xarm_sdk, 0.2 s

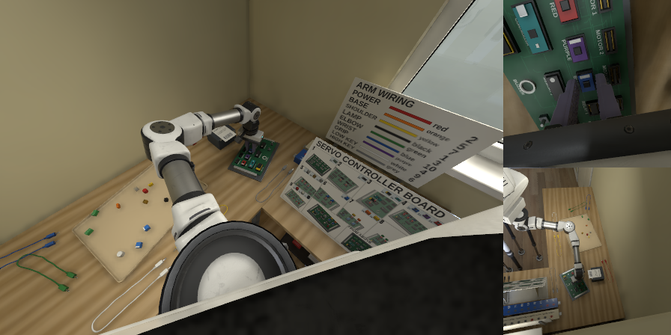R 787 -161 47, 0 0 -100, 64 77 0, 23. Base. Head -15 55. Camera 240 -19 689, 56 -15 -82, -26 -97 0
arm.set_servo_cartesian([786.6, -161.2, 47.1, -179.9, -0.1, 140.1])
arm.set_gripper_position(176)
base.move(0.0, 0.0, 0.0)
head.move(-15.0, 54.9)

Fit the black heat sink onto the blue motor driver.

arm.set_servo_cartesian([784.1, -155.3, 58.1, -179.9, -0.1, 142.1])
